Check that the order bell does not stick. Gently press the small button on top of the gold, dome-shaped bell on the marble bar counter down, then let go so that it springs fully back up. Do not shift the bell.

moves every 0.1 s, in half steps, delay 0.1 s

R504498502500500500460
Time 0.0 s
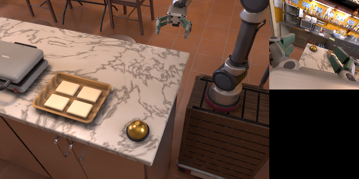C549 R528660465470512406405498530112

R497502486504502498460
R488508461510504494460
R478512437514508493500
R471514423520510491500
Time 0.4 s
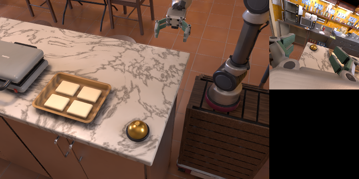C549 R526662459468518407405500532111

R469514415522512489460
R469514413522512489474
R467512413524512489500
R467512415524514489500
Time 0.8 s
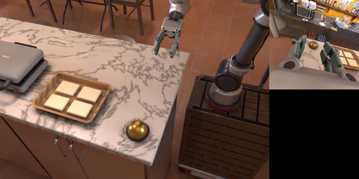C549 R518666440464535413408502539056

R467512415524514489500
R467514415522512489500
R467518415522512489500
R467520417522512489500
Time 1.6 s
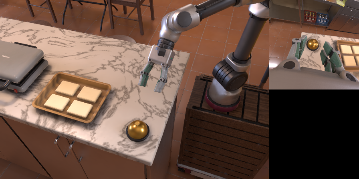C549 R502676402461568438416501554056

R480528443512508494500
R486522459510506496500
R493512478506504498500
R498504492
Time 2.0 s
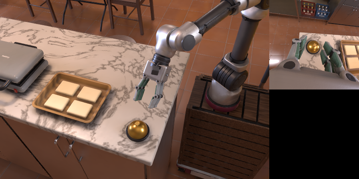C549 R498682391461575447419500559056

hold
hold
hold
hold
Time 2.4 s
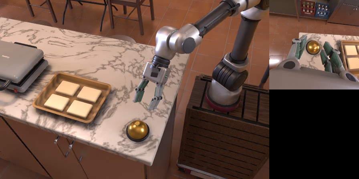C549 R498683390461575447419500559056

hold
R504494504
hold
hold
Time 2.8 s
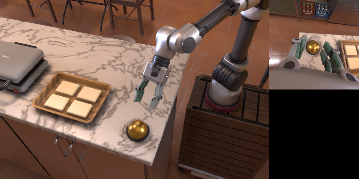C549 R498682391461575447419500559056

hold
R492506494500500500460
R479518485500500500460
R473526481500500500460
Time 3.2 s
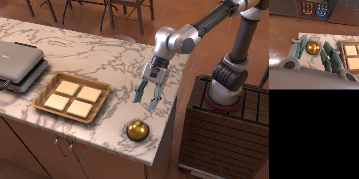C549 R496684389461575447419500559056

R473528481
R475530481500500500460
R477534483500500500463
R482534489
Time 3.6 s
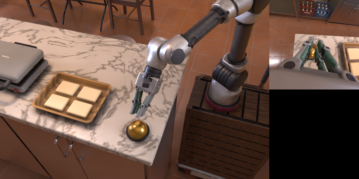C549 R490691385462576447419500559016

R490534494
R496528496
R498524498
R500518500
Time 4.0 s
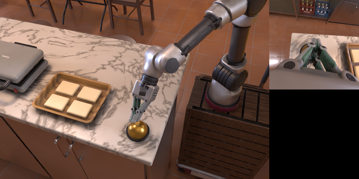C549 R487699383461576447419500559000

R502512500
R504510500
R504510502
R504508502
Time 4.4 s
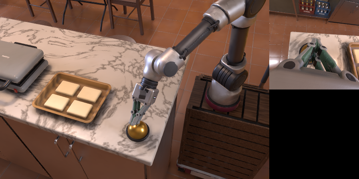C549 R487702383461576447419500559000

R502506502
hold
hold
hold
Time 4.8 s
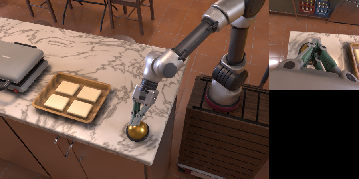C549 R487704383461576447419500559000

R502486500
R504470502500500500540
R508446508500500500540
R513428517500500502540
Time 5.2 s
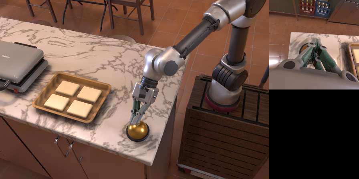C549 R487700383462576447419500559000

R525420533500500502540
R534424545500500500540
R534438543498500500540
R527456535500500500540
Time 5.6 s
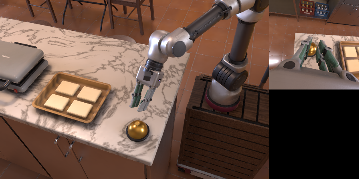C549 R492684391461575447419500559037

R515476521500500500540
R506490508500500500540
R504498502500500500540
R504498502500500500540
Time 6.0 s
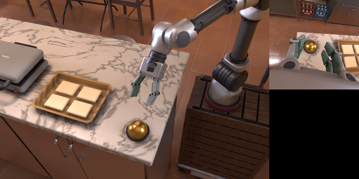C549 R495680394461575447419500559076

R504496502500500500531
R502496502
hold
hold
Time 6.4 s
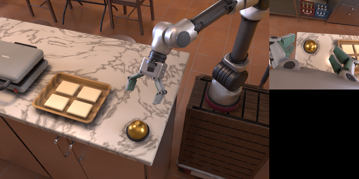C549 R495680394461575447419500559112

hold
hold
hold
hold
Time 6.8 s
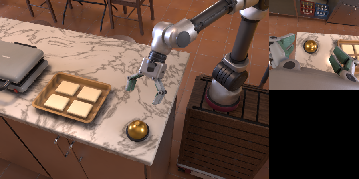C549 R495680394461575447419500559112

hold
hold
hold
hold
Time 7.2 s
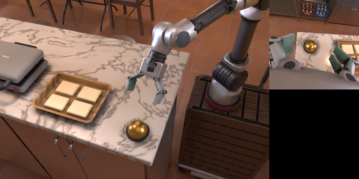C549 R495680394461575447419500559112

hold
hold
hold
hold
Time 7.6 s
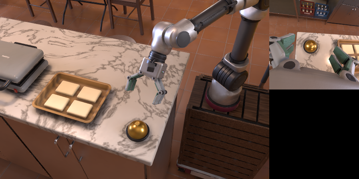C549 R495680394461575447419500559112

hold
hold
hold
hold
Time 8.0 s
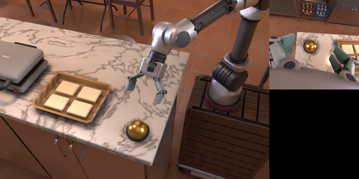C549 R495680394461575447419500559112

done
